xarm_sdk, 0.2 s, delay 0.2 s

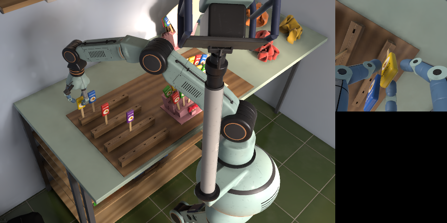R 573 308 155, 0 5 -100, 100 1 0, 34, tips 0 -25 147, 21 12 147, -21 12 146. Base. Camera -436 800 1242, 48 -50 -73, -67 -74 6
arm.set_servo_cartesian([573.2, 307.8, 155.2, 179.8, -3.0, 90.5])
arm.set_gripper_position(202)
arm.move_thumb(0.0, -25.2, 146.5)
arm.move_index(21.4, 12.2, 146.7)
arm.move_middle(-21.5, 12.4, 146.3)
base.move(0.0, 0.0, 0.0)

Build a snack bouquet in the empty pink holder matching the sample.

arm.set_servo_cartesian([576.9, 307.1, 156.2, 179.8, -3.1, 90.5])
arm.set_gripper_position(137)
arm.move_thumb(0.0, -19.2, 146.6)
arm.move_index(16.3, 9.2, 146.7)
arm.move_middle(-17.5, 10.4, 146.3)
